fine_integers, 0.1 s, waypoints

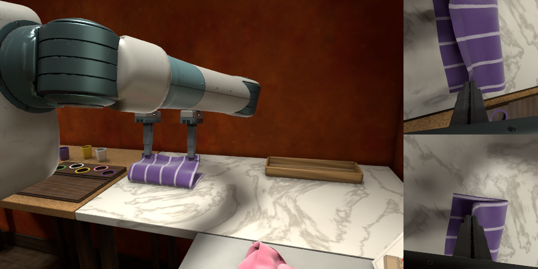R 669 -174 89, -21 0 -98, -98 0 21, 2. L 660 8 89, -20 0 -98, -98 1 20, 2. Base. Camera -255 -530 422, 92 31 -25, 31 -95 -4
66880,-17353,8923,21117,-21120,-2213,181,66023,848,8901,21081,-21179,-2088,183,0,0,0

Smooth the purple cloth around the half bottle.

65279,-17369,2875,21106,-21106,-2145,0,65018,817,3262,21106,-21209,-2105,0,-6,40,-2
